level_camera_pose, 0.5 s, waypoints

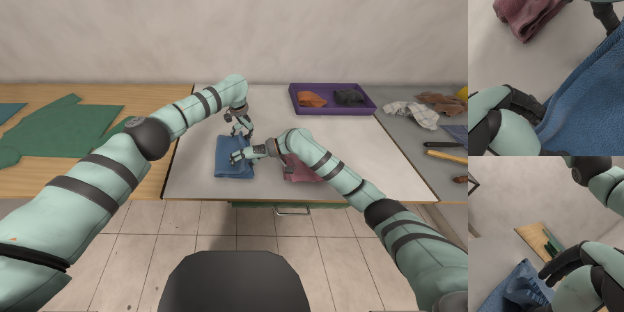R 19 466 294, -47 88 -2, -88 -47 -3, 36, tips 13 15 104, 18 64 105, 4 64 105. L 17 466 428, -41 91 -1, -91 -41 -3, 36, tips 13 -15 104, 18 -64 105, 3 -63 105. Base. Head 0 45. Camera 1328, 0 81 58, 100 0 0
R505616324453588498412453497036t500500500i500500500m500500500 L504616357459591499409459497036t500500500i500500500m500500500 B500500500 E500500

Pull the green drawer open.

R521614323471596500404471499036t500499500i500501500 L518614355478598499403478496036t500501500i500499500
